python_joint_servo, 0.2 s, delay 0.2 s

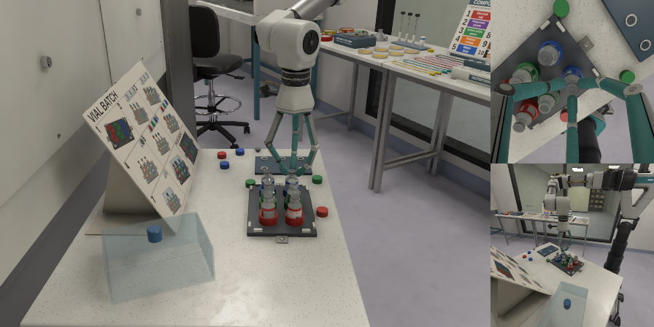R joints 86 89 -109 113 -100 69 24, 339 -420 77, 0 0 -100, -100 -2 0, 19, tips 0 -16 199, 13 7 200, -14 8 200. Torso joints 488. Base. Camera 709 395 536, -27 -85 -45, -95 31 -1
arm.servo_j([1.506, 1.555, -1.909, 1.968, -1.740, 1.203, 0.424])
arm.gripper.move(0.019)
arm.move_thumb(0.000, -0.016, 0.199)
arm.move_index(0.013, 0.007, 0.200)
arm.move_middle(-0.014, 0.008, 0.200)
torso.move(0.488)
base.move(0.000, 0.000, 0.000)

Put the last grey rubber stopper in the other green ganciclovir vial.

arm.servo_j([1.517, 1.566, -1.896, 1.976, -1.732, 1.226, 0.417])
arm.gripper.move(0.028)
arm.move_thumb(0.000, -0.020, 0.200)
arm.move_index(0.019, 0.010, 0.200)
arm.move_middle(-0.017, 0.009, 0.200)
